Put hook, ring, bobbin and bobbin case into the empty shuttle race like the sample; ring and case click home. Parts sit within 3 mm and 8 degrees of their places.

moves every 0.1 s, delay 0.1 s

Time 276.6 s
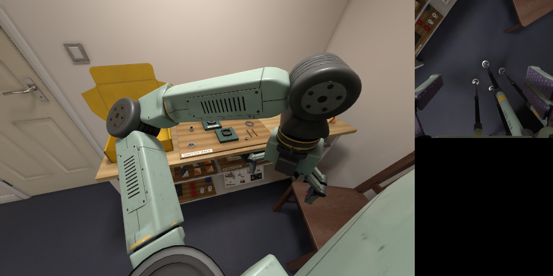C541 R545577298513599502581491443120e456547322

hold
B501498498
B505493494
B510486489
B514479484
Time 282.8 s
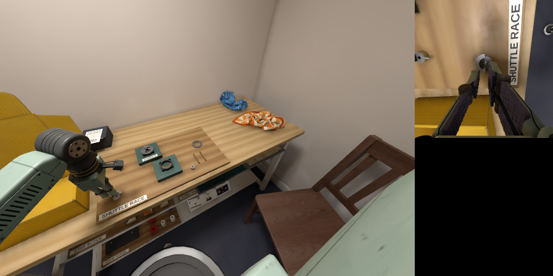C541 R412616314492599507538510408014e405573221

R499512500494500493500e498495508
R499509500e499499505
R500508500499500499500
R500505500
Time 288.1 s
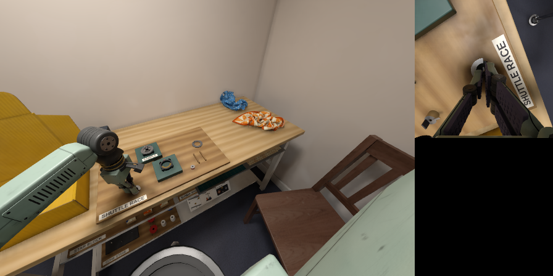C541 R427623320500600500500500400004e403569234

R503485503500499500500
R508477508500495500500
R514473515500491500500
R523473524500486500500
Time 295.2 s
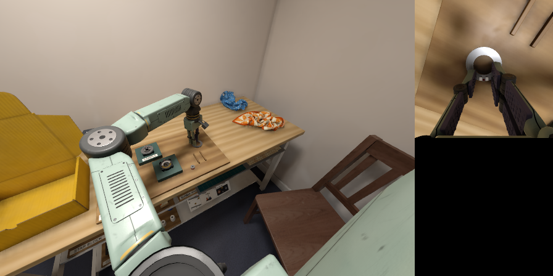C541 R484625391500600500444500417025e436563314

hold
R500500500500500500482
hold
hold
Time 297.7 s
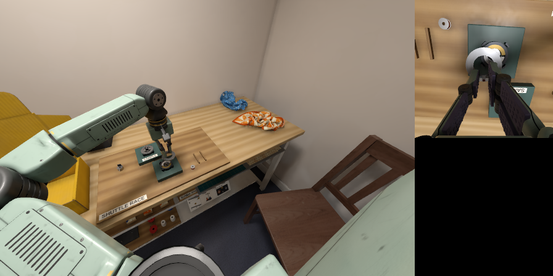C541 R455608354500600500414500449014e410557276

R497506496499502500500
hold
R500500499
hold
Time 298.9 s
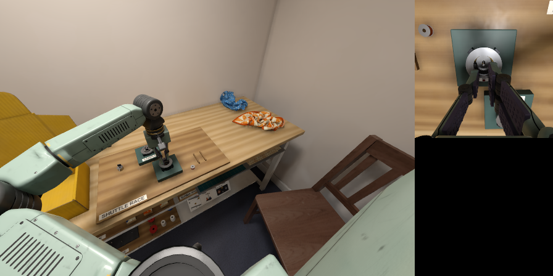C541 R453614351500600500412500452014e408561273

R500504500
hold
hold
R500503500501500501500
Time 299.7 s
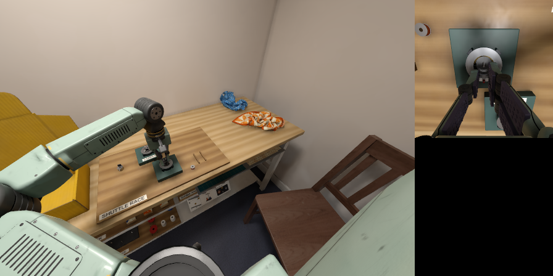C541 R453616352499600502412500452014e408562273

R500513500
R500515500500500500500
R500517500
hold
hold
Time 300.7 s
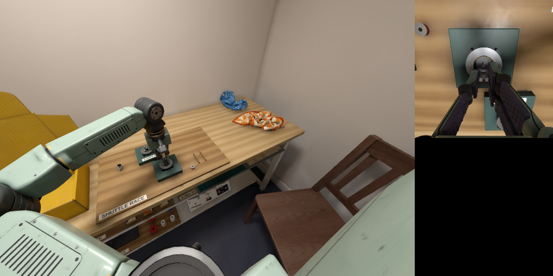C541 R453616351499600502412500452014e408561272

R500498500
hold
hold
R500499500500500500514
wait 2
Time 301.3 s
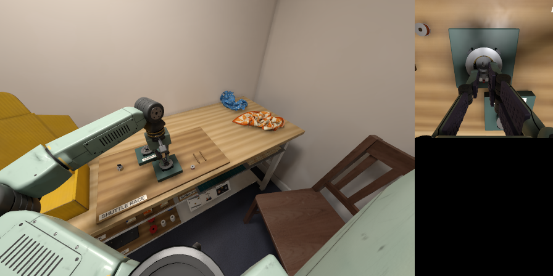C541 R453616351499600502412500452015e408561273

hold
hold
R500500499
hold
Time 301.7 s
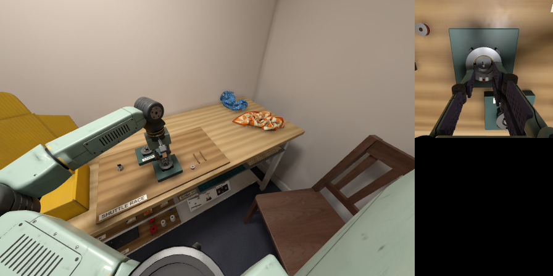C541 R453616351499600502412500452028e408561273

R500500500
hold
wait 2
R502494499
R504487499501500500508
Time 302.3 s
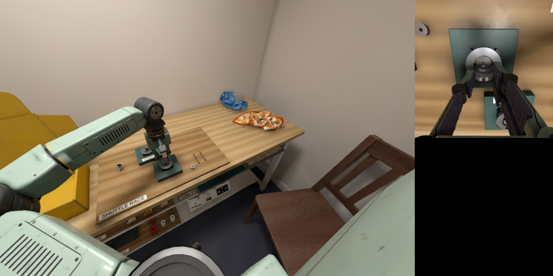C541 R453616351499600502412500452028e408561272

R511482496504499500500
R519480493509498500500
R528484491517497501500
R535489490523496501500
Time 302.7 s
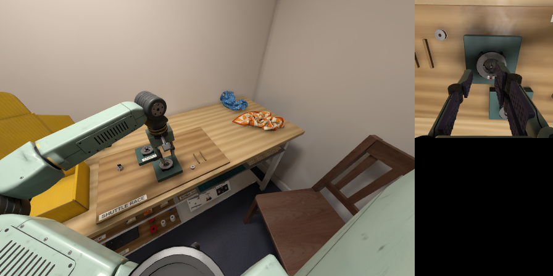C541 R460608349498599512413505450036e408558270

R540495488522496500500
R542501487518496499500e499501497
R538506490510496498500
R532510493503496497500
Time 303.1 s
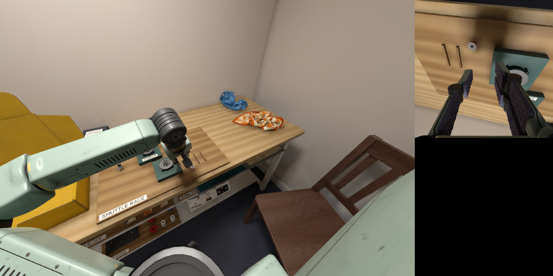C541 R477607344496591540416519449036e407557264

R520511497
R510510500500499499500
R504506500
hold
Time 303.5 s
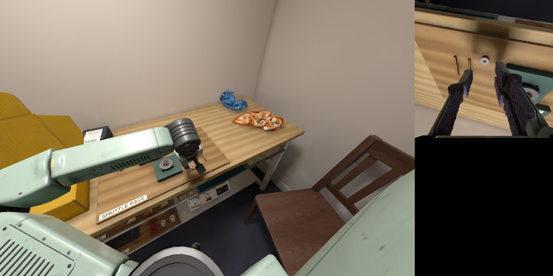C541 R484611343497591541419522446036e409556271

hold
hold
R500503503495499500491
R499506507491499499500
R499511510487500499500
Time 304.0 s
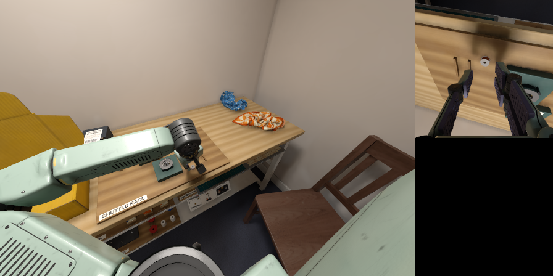C541 R485611343497592539419520445036e409556273

R500514511484501499500
R500515510483500499500
R500516508483500498500
R499514505485500498500
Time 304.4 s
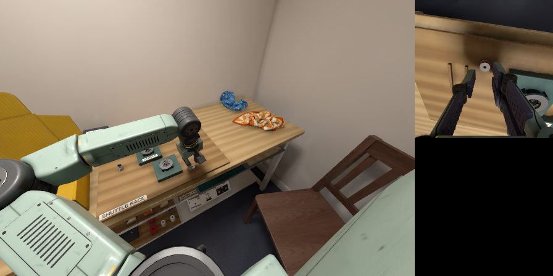C541 R484617347498598517419509442027e413557283

R500511502489500499500
R500509501494500500500
R500507500
R500506500
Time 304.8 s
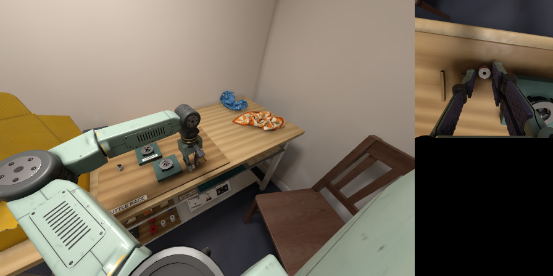C541 R484622349500600500419500441027e416560290

R500504500
hold
hold
hold
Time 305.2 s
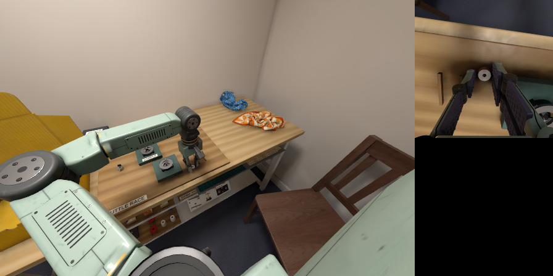C541 R484624349500600500419500441027e416561290

R500500500500500500482
hold
hold
hold
hold
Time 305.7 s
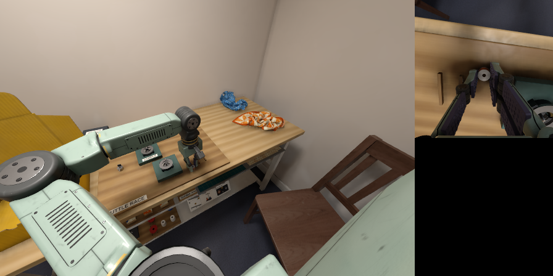C541 R484624349500600500419500441019e416561290

hold
hold
hold
hold
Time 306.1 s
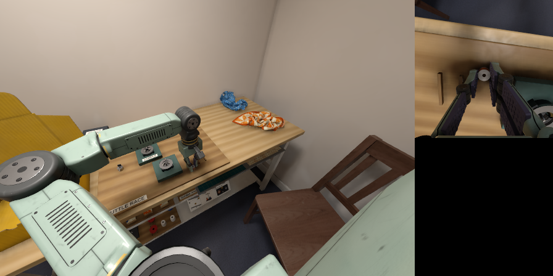C541 R484624349500600500419500441018e416561290

hold
R499494500
R498486500500499500500
R493478500500496500500
R487473500500493500500
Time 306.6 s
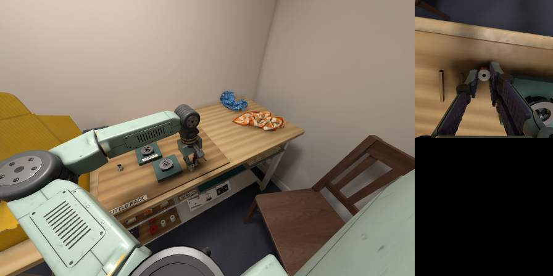C541 R484621349500600500419500441018e416560289

R476472499500490500500
R466473499500486500500
R459479498500485500500
R458487498500486500500
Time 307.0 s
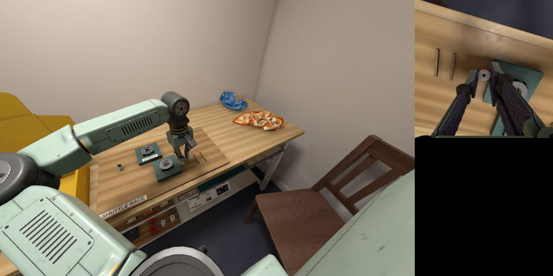C541 R474609349500600500430500429018e413554281

R462496499500488501500
R470503500499490501500
R481508500499493501500
R490509500500495500500
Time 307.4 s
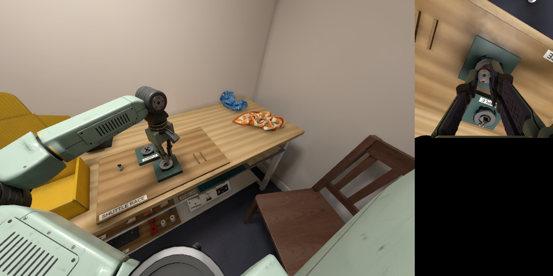C541 R458607348500600500444500417018e410554272

R497506500
hold
hold
hold
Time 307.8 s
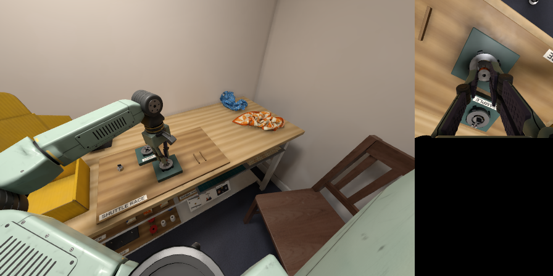C541 R455609348500600500448500415018e409555271

R500504500
R500509500
R500511500
R500509500
R500506500
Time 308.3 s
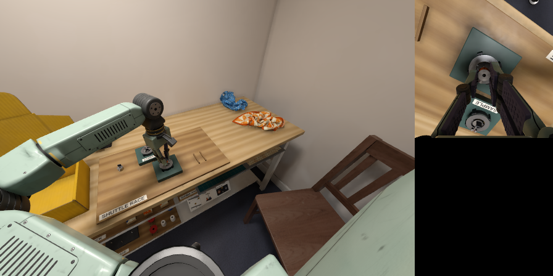C541 R455612348500600500448500415018e409556271

R500505500
R500505500
R500505500
R500504500
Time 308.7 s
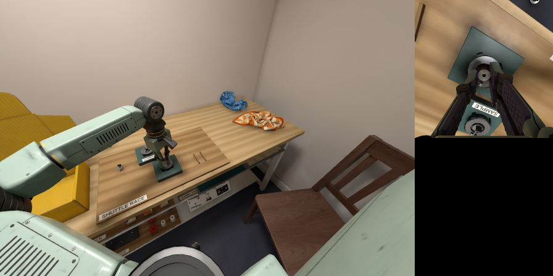C541 R455615348500600500448500415018e408558271

R500503500
R500502500
hold
hold
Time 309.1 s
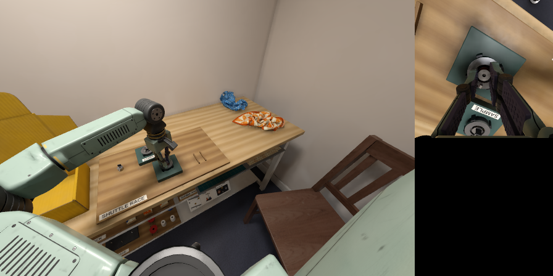C541 R455616348500600500447500415018e408558271

R500500500500500500510
R500500500500500500507
hold
hold
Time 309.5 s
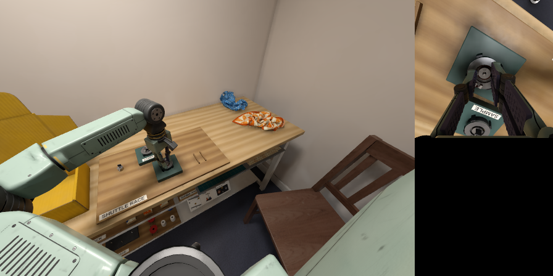C541 R455616348500600500447500415026e408558271

hold
hold
R499493499
R496485499501499501497
R488479498503496503500
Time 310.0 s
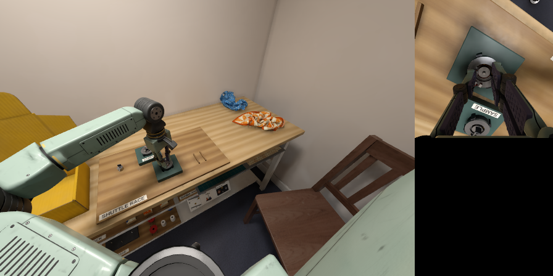C541 R455614348500600500448500415026e408558271

R480477496505491504500
R471481495510485507500
R464485495516480510500
R462490494519479511500
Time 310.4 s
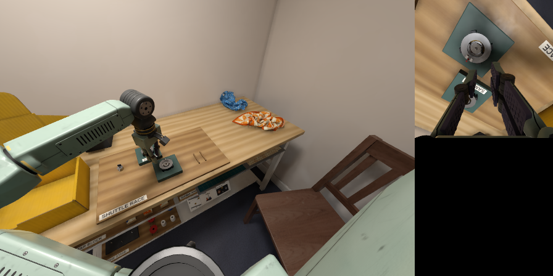C541 R445606346490599511463507407023e408552262

R460493494520479510500
R459498495520479507500
R457501495519478504500
R456505495515478498500
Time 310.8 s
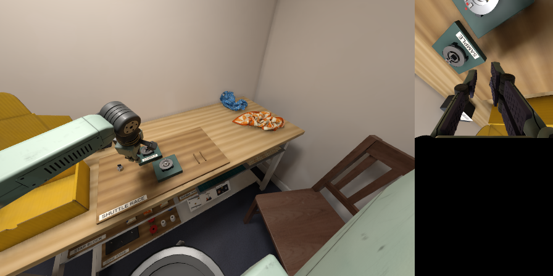C541 R427603344471590533492532406023e406550244

R458508496511478494500
R464511497508481493500
R472512499505485494500
R481511501504489496500
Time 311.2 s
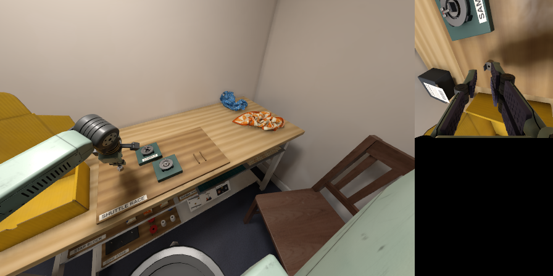C541 R410607342467587538523546414023e405556233

R490509503503493497500
R496506502
hold
hold
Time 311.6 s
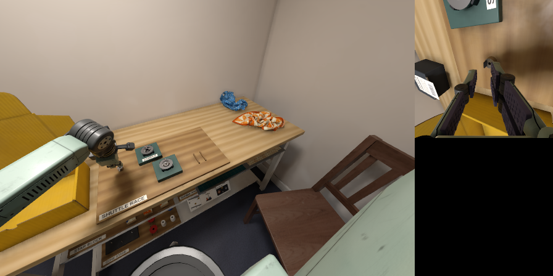C541 R406610343467587537532547418023e405560232

hold
R498502503496500497488
R495505506492500493500
R492509509488501490500
R491512510485501488500e497506534
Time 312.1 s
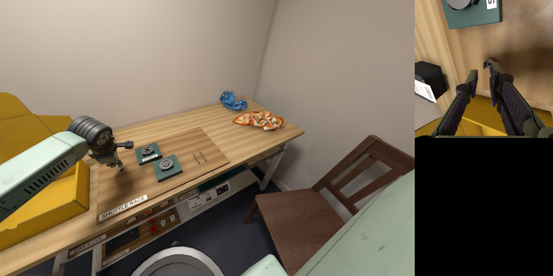C541 R405611345472590532534541415016e404560236

R492515509483501486500
R494516508483501486500
R496514505486501488500
R499511502490501491500
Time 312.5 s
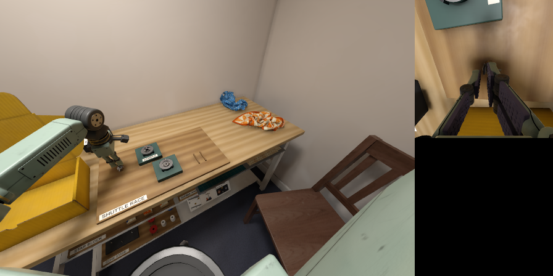C541 R401617349491599510538512408011e404563252

R500509500494500495500
R500507500
R499505500
R499504500
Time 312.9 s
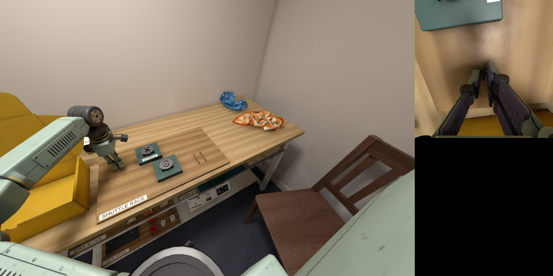C541 R401622349500600499538499408011e404565259

hold
hold
hold
R500500500500500500490
hold
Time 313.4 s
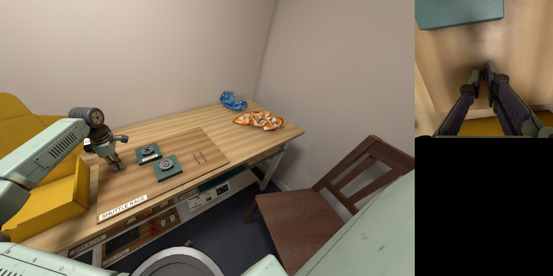C541 R401623349500600500538500408011e404565259

hold
hold
hold
hold
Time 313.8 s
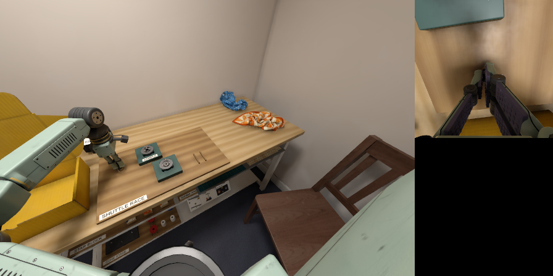C541 R401623349500600500538500408003e404565259

hold
hold
hold
hold
R502493500
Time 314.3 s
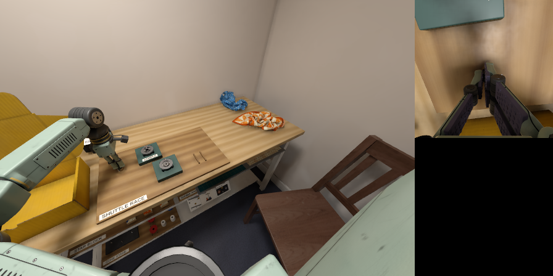C541 R401623349500600500538500408002e404565259

R504485500500498500500
R508480500500490500500
R513480499500481500500
R517482499500472500500
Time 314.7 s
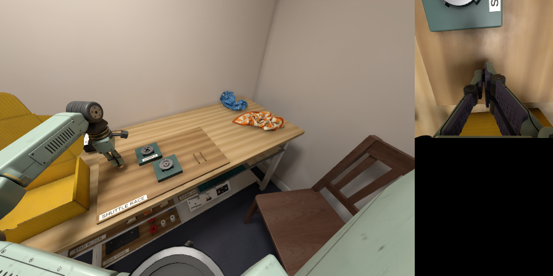C541 R403616349500600500548500412002e404562259

R518485499500466500500
R520487499500463500500
R521489499500462500500
R521491499500463499500
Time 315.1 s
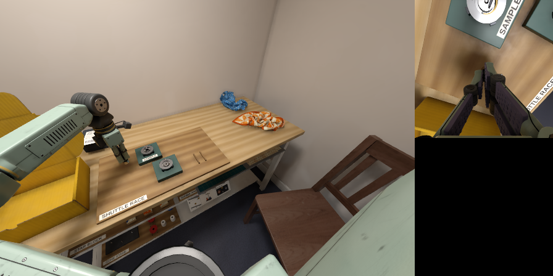C541 R412610348499600500584501446002e406556259

R521493499500462499500
R521494499500463500500
R522494499500463500500
R522494499500462500500e504491502
